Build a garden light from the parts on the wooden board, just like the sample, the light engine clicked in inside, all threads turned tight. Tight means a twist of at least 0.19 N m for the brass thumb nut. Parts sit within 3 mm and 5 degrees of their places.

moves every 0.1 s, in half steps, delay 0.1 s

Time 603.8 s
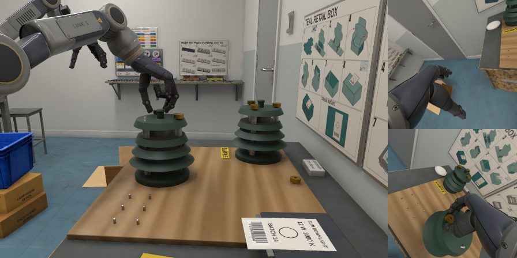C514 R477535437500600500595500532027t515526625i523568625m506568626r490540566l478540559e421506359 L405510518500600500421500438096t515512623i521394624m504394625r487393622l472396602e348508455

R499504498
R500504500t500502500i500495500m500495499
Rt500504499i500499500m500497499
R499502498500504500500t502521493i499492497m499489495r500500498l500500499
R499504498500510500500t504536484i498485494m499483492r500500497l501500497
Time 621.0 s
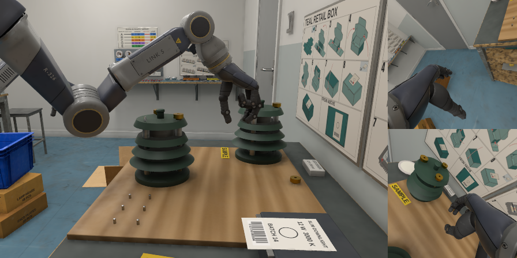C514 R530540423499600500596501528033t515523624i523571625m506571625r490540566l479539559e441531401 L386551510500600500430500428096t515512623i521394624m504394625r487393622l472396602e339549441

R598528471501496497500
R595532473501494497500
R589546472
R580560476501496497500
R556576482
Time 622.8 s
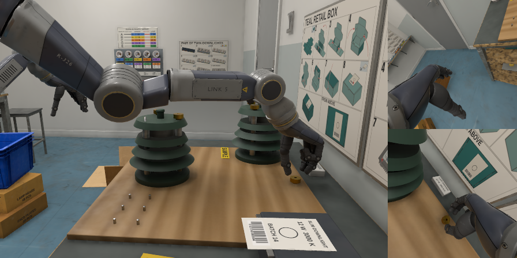C514 R564570414500600500595500533033t515523624i523571625m506571625r490540566l479539559e463520391 L386551510500600500430500428096t515512623i521394624m504394625r487393622l472396602e339549441

hold
R497508499
R496520501498498501500
R496522498
R499518498
R497510499
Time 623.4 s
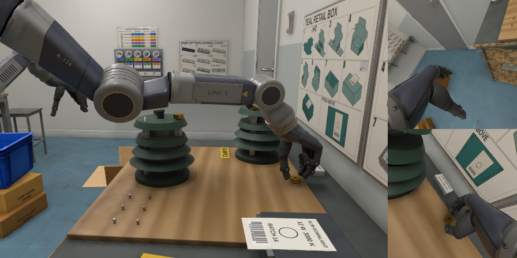C514 R563573414500600499594501534033t515523624i523571625m506571625r490540566l479539559e463520390 L386551510500600500430500428096t515512623i521394624m504394625r487393622l472396602e339549441

R497502499
hold
hold
Rt500508500i500492500m500492500
Rt501503500i500499500m500499500
Rt501510498i500496499m500496499r500500498l500500499
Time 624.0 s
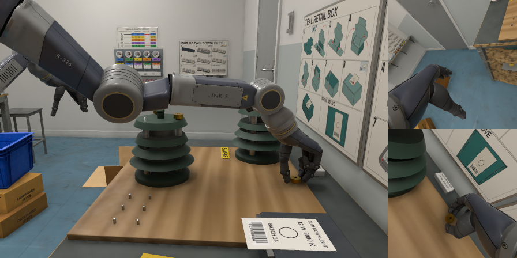C514 R563575414500600500594501533026t515526624i523567625m506567625r490540566l479539559e463520390 L386551510500600500430500428096t515512623i521394624m504394625r487393622l472396602e339549441

Rt500504500i500495500m500495500r500500501l500499500
Rt500502500i500496500m500496500r500500501l500500501
Rt500497501i500501500m500501500r500500501l500500501
Rt501507498i500499499m500499499r500500499l500501499
Rt502515495i499495498m500495497r500500497l500500497
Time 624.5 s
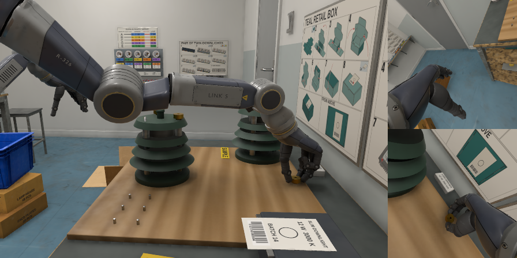C514 R563575414500600500594501533022t515528624i524565625m506566625r490540566l479539560e463520390 L386551510500600500430500428096t515512623i521394624m504394625r487393622l472396602e339549441

Rt502520493i499490497m500490496l501500497
Rt501517494i499490497m500489496r500500497l501500497
R497484499t501516495r500500497
R497462499l501500498
R491438501500494500500r500500497l500500498
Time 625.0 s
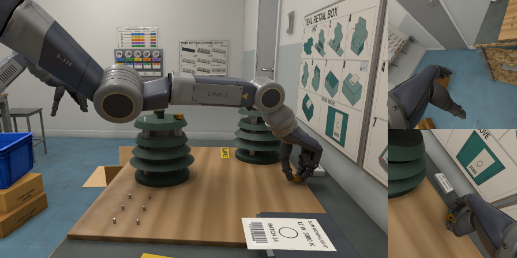C514 R563573414500600500594501533017t516532623i524564625m506564625r490540562l479539556e463520390 L386551510500600500430500428096t515512623i521394624m504394625r487393622l472396602e339549441

R478416500500482500500l500500498
R462412501500466500500
R446426502500450500500m500491497r500501497l500501498
R436444501500442500500
R435460503501440502500
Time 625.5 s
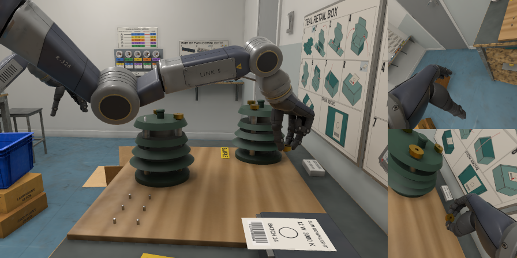C514 R554553415501600499580500560017t516532623i524563625m506564625r490541558l479540553e461521392 L386551510500600500430500428096t515512623i521394624m504394625r487393622l472396602e339549441

R435470503501438502500
R436472501501438502500r499501499l500501499e505496497
R435472500499438503500
R435470503501438502500
R435470503501438502500r500502499
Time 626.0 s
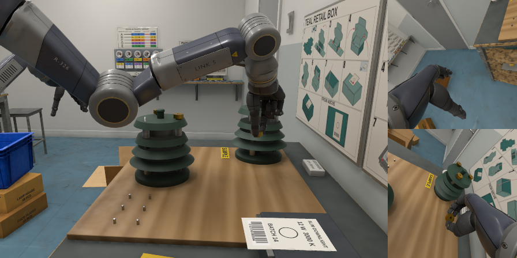C514 R537544415500600499535500594017t516532623i524563625m506564625r490542557l478541551e461522391 L386551510500600500430500428096t515512623i521394624m504394625r487393622l472396602e339549441

R435472503500438500500
R442476500501446502500
R457482500499458503500
R467484500498468501500e509496492
R471484500500472500500e513508458
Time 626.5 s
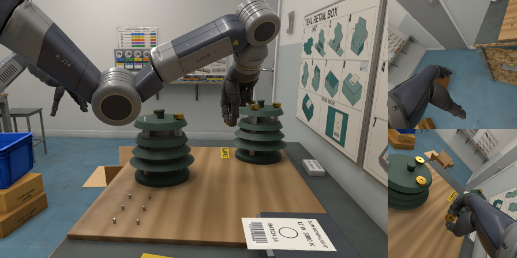C514 R522538416501600500487500599017t516532623i524563625m506564625r490543556l478541551e462521390 L386551510500600500430500428096t515512623i521394624m504394625r487393622l472396602e339549441

R469484501501472502500e522512421
R461484499501466502500e527504403
R454484499501460502500e528492407
R448480501501454502500e530478418
R442476503501448502500e533464423
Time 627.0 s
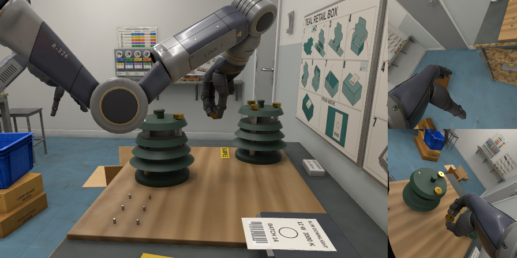C514 R512534416501600500455501589017t516532623i524563625m506564625r490543556l478541551e468522371 L386551510500600500430500428096t515512623i521394624m504394625r487393622l472396602e339549441

R437474503501442502500e536450431
R433472501501440502500e536442445
R433472501499440503500e535436458
R433472501499440503500e533432471
R435472503501440502500e529430483
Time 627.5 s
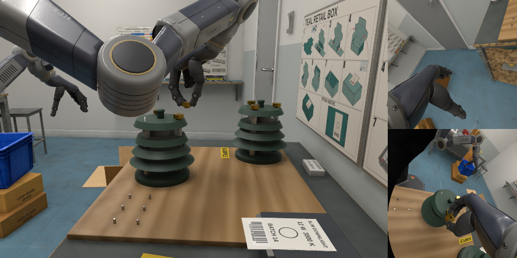C514 R495527417501600499414501551017t516532623i524563625m506564625r490543556l478541551e477509354 L386551510500600500430500428096t515512623i521394624m504394625r487393622l472396602e339549441

R436472504501440502500e527426494
R436472504501438502500e525424505
R435472503501438502500e522426515
R437488503501444502500e517436518
R447522504501454502500e510458515
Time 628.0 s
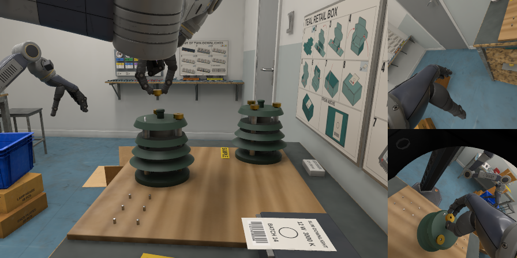C514 R478520417501600500400501496017t516532623i524563625m506564625r490543556l478541551e484490352 L386551510500600500430500428096t515512623i521394624m504394625r487393622l472396602e339549441

R462546501501466502500e505476511
R481548500500484500500m499490496e502484503
R494538499500496500500e502484503
R499520498e502484503
Re502484503
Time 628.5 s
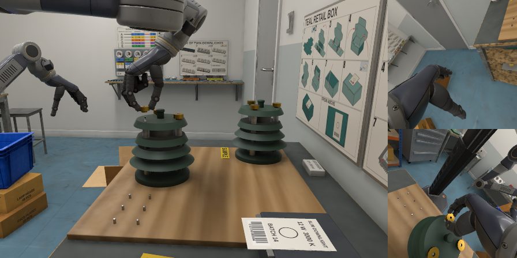C514 R471531418500600500403500475017t516532623i524563625m506564625r490543556l478541551e485482354 L386551510500600500430500428096t515512623i521394624m504394625r487393622l472396602e339549441

hold
Re501486502
hold
L499500498
R497500499
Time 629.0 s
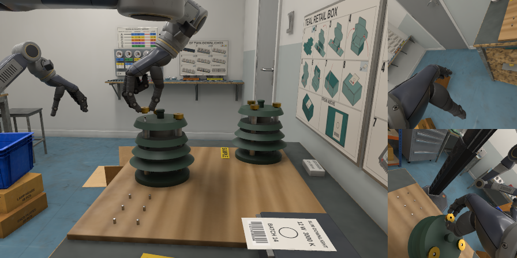C514 R471531418500600500403500475017t516532623i524563625m505564625r490543556l478541551e486478353 L386551510500600500430500428096t515512623i521394624m504394625r487393622l472396602e339549441

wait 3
L497496499
Re499498503 L497490499e501490502
R499500498e499494503 L497484499e500482500
Re499488503 L499478498e500476500
Re499486503 L499472498e500472500
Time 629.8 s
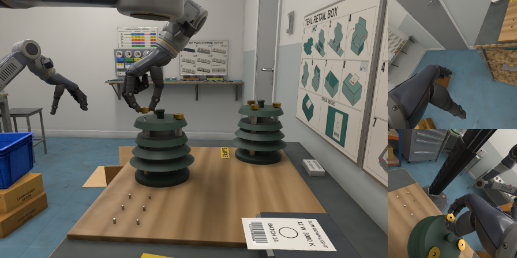C514 R471531418500600500403500475017t516532623i524563625m505564625r490543556l478541551e485478354 L386549510500600500430500428096t515512623i521394624m504394625r487393622l472396602e339547441

R497500499e498484504 L497466499e500466500
Re499482506 L497464499e500464500
Re499480506 L497462499e500462500
Re498480504 L499460498e501460502
Re498480504 L499460498e501460502
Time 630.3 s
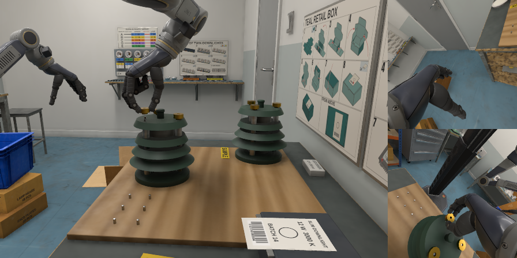C514 R471531418500600500403500475017t516532623i524563625m505564625r490543556l478541551e485473354 L386540510500600500430500428096t515512623i521394624m504394625r487393622l472396602e339538441

Re497480507 L497462499e500460500
R497498499e497482507 L497464499e500462500
Re497484507 L497468499e501468502
Re498486504 L499472498e501474502
R499496498e498488504 L499476498e501478502
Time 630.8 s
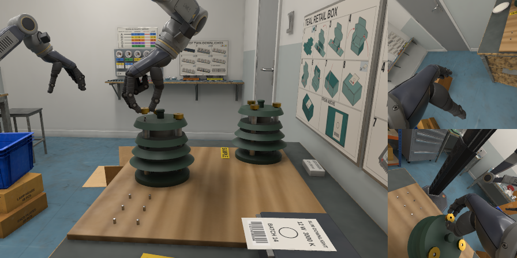C514 R471531418500600500403500476017t516532623i524563625m505564625r490543556l478541551e484468355 L386530510500600500430500428096t515512623i521394624m504394625r487393622l472396602e339527441

Re498492504 L497484499e501484502
L497492499e501492502
Rt500516495
hold
hold
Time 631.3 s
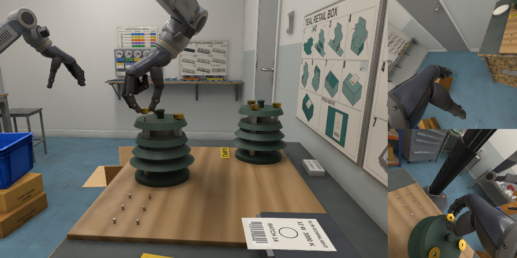C514 R471531418500600500403500475017t516532623i524563624m505564625r490543556l478541551e484466355 L386527510500600500430500428096t515512623i521394624m504394625r487393622l472396602e339524441

Re498508501
Re493530500
Re487544499
Re487544502
hold
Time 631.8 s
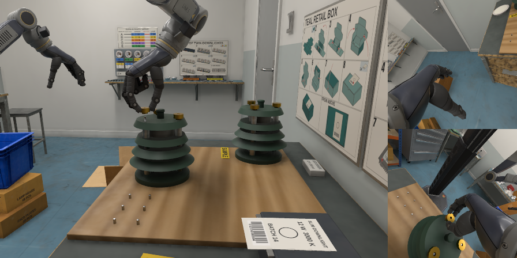C514 R471531418500600500403500475017t515532623i524563624m505564625r490543556l478541551e482471354 L386526510500600500430500428096t515512623i521394624m504394625r487393622l472396602e339524441

hold
hold
R497504499
R497508499
R499510498
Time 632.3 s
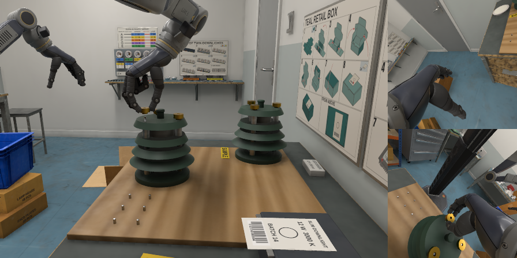C514 R471532418500600500403500475017t515532623i524563624m505564625r490543556l478541551e481474354 L386526510500600500430500428096t515512623i521394624m504394625r487393622l472396602e339524441

R500508500
R497508499
R497508499
R497506499
R497502499
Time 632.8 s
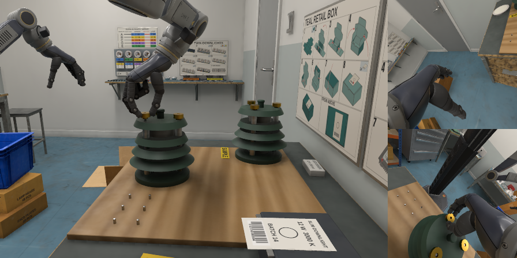C514 R472535418500600500403500476017t515532623i524563624m505564625r490543556l478541551e481476355 L386526510500600500430500428096t515512623i521394624m504394625r487393622l472396602e339524441

R497500499t502517495i498492498m500490495
hold
R499500498
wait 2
R499500498500542500500t502515495i499493498m501492497
R499500498500586500500t502514496i499494498
R498500497500600500500t502513496m500493497e464532413
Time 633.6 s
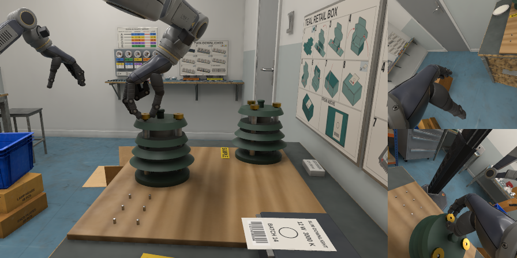C514 R471535418500600500401500488017t515531624i524563625m506563624r490543556l478541551e480478352 L386527510500600500430500428096t515512623i521394624m504394625r487393622l472396602e339524441

R498500497500600500500t502512496 L499498498
R498500497500600500500t502512497i498495499
R498500497500600500500e439532418
R498500497502600499500t503511497
R498502497501600497500t502511497m500493497
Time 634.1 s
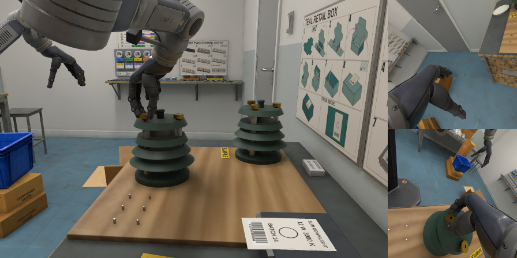C514 R471535417500600499433500574017t515531624i523563625m506564624r490543556l478541551e467487328 L386526510500600500430500428096t515512623i521394624m504394625r487393622l472396602e339524441

R498502497500600500500
R495502496500600500500t501510497
R495502496499600498500
R496502498499600498500
R497502499500600500500
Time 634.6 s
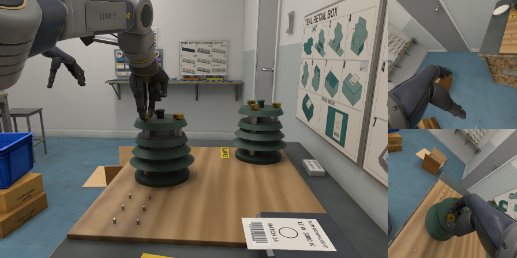C514 R471535417500600500522500598017t515532624i523564625m506565624r490543556l478541551e448497318 L386526510500600500430500428096t515512623i521394624m504394625r487393622l472396602e339524441

R499502498497600499500
R499502498497602499500
R497500499497598499500
R497500499497580499500
R496500498497564499500
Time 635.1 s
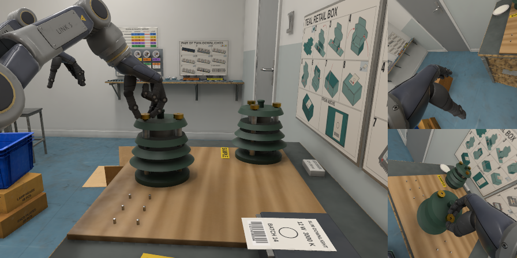C514 R471535418500600501592500540018t515530624i523563625m506564624r490543556l478541551e431517337 L386526510500600500430500428096t515512623i521394624m504394625r487393622l472396602e339524441

R495502496498556501500t503512497i500496498m500494498
R495502496498546501500e510504544
R496500498497524499500
hold
R496500498
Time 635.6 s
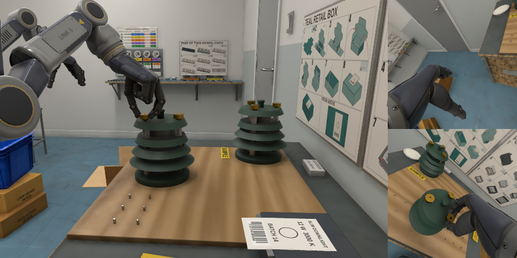C514 R471535418500600500600500495018t516531624i523564625m506564624r490543556l478541551e427522352 L386526510500600500430500428096t515512623i521394624m504394625r487393622l472396602e339524441

hold
Rt500507498i499496499m500496498
Rt500501500i500499500m500499500
Rt500499500i500501500m500501500
Rt500498500i500502500m500502500
Rt500498500
hold
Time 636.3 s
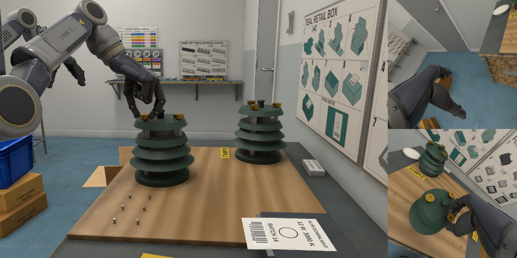C514 R471535418500600500600500495022t516530624i524566625m506567625r490543556l478541551e427522352 L386526510500600500430500428096t515512623i521394624m504394625r487393622l472396602e339524441

R499500498
hold
R501496497500494500500
R501492497500482500500
R500490500502468499500t500499500m500499500e492498477
R500492500502454499500t500498500m500500501r500500503l501498502e519486449
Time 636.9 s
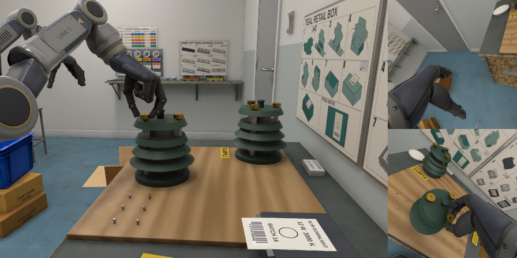C514 R471534418500600500600500504023t516529624i523567625m506567625r490543556l478541551e426522351 L386526510500600500430500428096t515512623i521394624m504394625r487393622l472396602e339524441

R501496497500444500500r500498506l501498505e537476430
R499498496500440500500i500501500m500501500r500499503
R498498497501426502500r500498505
R498500497501408502500r500499504l500500502
R498500497500400500500t499499500r500499504
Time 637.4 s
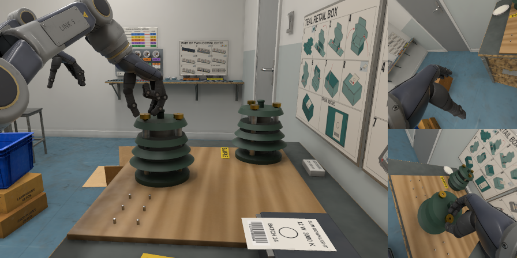C514 R471534418500600499579501562025t516527624i523567625m506568625r490541562l479539556e434515333 L386526510500600500430500428096t515512623i521394624m504394625r487393622l472396602e339524441

R499498498501398502500l500500502
R500498500501398502500i500500501r500500502l500500502
R503498501503398501500e573426483
R501496502503398501500
R499494503503396501500m500500501
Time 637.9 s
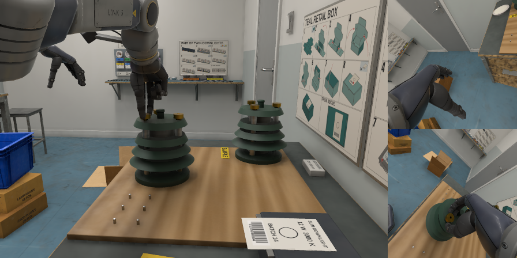C514 R471534417500600498494502600027t515526624i524568626m506568625r490541566l478539559e453493318 L386526510500600500430500428096t515512623i521394624m504394625r487393622l472396602e339524441

R499496503503396501500l501500501
R499498503501398502500
R498498501501398502500
R498498501501398502500m500500499e560466587
R497498502500398500500
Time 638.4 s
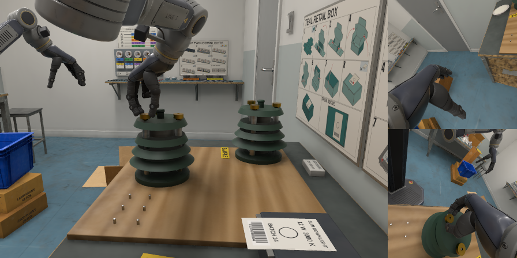C514 R471534417500600500413500550027t515526624i523567626m506568626r490541566l479539560e471484333 L386526510500600500430500428096t515512623i521394624m504394625r487393622l472396602e339524441

R496498501500398500500
R497498499500398500500e535464592
R497498499502400499500e532446589
R498498501500432500500e521452561
R498500501500474500500
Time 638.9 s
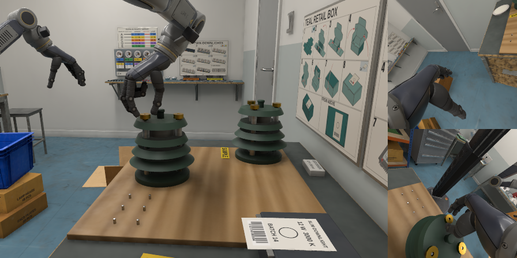C514 R471533418500600500409500459027t515526624i523567626m506568625r490541566l479539560e482473357 L386526510500600500430500428096t515512623i521394624m504394625r487393622l472396602e339524441

R498500497
hold
Rt500501500i500496499m500498500
R498504501t500504500i500494499m500496500
R498508501i500494500
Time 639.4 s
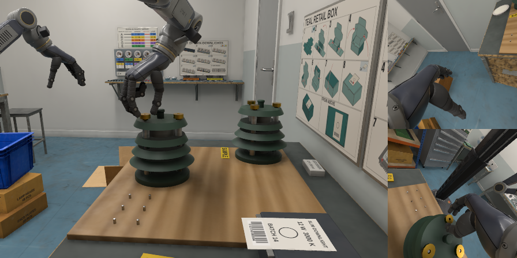C514 R471534417499600500411500455025t515526624i523565625m506567625r490541566l479539560e483470360 L386526510500600500430500428096t515512623i521394624m504394625r487393622l472396602e339524441

R499506498499508498500i500498500m500496500
R499502498499520498500t500498500i500501500m500496500
R499500498500550500500t501503500i500497499m500499500e494512461
R499500498502584499500t502509498i499494499m500498499r500500498l500500498
R499500496502600499500t502514497i499492498m500496498r500500497e474528409
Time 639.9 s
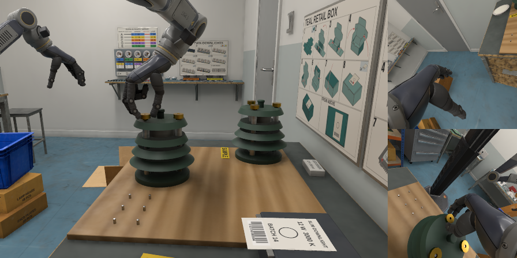C514 R471535418500600499402500482020t514528624i524563625m506563625r490541566l479539560e482472356 L386527510500600500430500428096t515512623i521394624m504394625r487393622l472396602e339524441

R498498497500604500500t502512496i499494498l501500497
R498498497500604500500t502512497i499493498m500494498r500500497e457526406
R499498498502604499500m500493497r500500497l501500497
R499498498500604500500e444522415
R499500498500602500500m499493497r500500497l500500498
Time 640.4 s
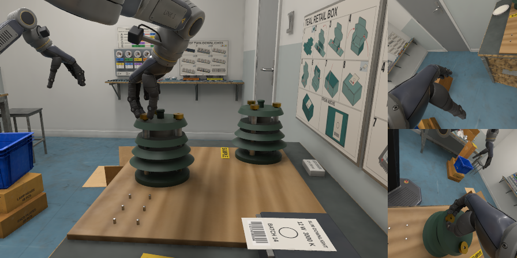C514 R471535417500600499431500572017t514530624i524562625m507564625r490541561l479539555e472480330 L386526510500600500430500428096t515512623i521394624m504394625r487393622l472396602e339524441

R499500498502598499500l500500498
R499500498499594498500
R499500498499592498500t502511497r500501497l500501498
R499500498500590500500
R499500498500592500500
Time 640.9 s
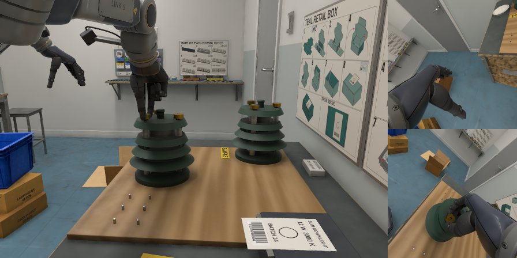C514 R471535417500600499515501599017t515530624i524562625m506564625r490541558l479540552e458485315 L386526510500600500430500428096t515512623i521394624m504394625r487393622l472396602e339524441

R499500498499598498500
R501500497499602498500m500495498r499501499l500501499
R503500498499606498500
R502498499497602499500m500492497
R501498497499592498500
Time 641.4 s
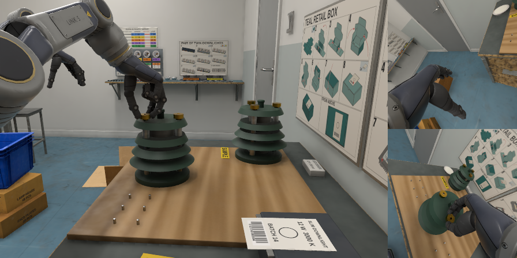C514 R471535418500600501589500546017t515530624i524561625m506564625r490542556l478541551e442509328 L386526510500600500430500428096t515512623i521394624m504394625r487393622l472396602e339524441

R501498497499582498500
R498498497497560499500
R498500497497528499500
hold
hold
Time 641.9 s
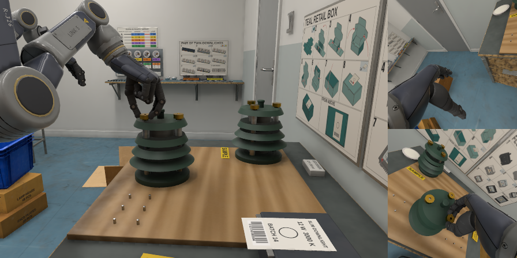C514 R471535418500600500600500494017t515530624i524561625m507563625r490542556l478541551e436519350 L386527510500600500430500428096t515512623i521394624m504394625r487393622l472396602e339524441

hold
R498498497500496500500t500506499i499497499m500497499
R498498497500494500500t499500500i500499500m500499500
R498494497500484500500t500498500i500501500m500501500
R498490497500466500500t500497500i500503500m500503500e510488465
